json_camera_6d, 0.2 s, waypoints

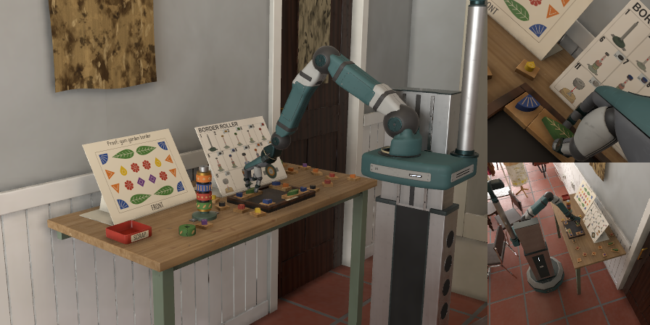R 34 101 2371, -4 98 21, -78 -16 61, 9, tips 15 29 125, 15 63 126, 7 44 65. Base. Camera 674, 0 -97 -23
{"arm": {"position": [0.034, 0.101, 2.371], "rotation": [-0.627, 0.138, -0.766, -0.778, -0.160, 0.608], "gripper": 0.009, "thumb": [0.015, 0.029, 0.125], "index": [0.015, 0.063, 0.126], "middle": [0.007, 0.044, 0.065]}, "base": [0.000, 0.000, 0.000]}

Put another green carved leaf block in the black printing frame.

{"arm": {"position": [0.032, 0.103, 2.371], "rotation": [-0.634, 0.131, -0.762, -0.772, -0.168, 0.613], "gripper": 0.000, "thumb": [0.016, 0.039, 0.123], "index": [0.016, 0.053, 0.123], "middle": [0.007, 0.044, 0.065]}, "base": [0.000, 0.000, 0.000]}
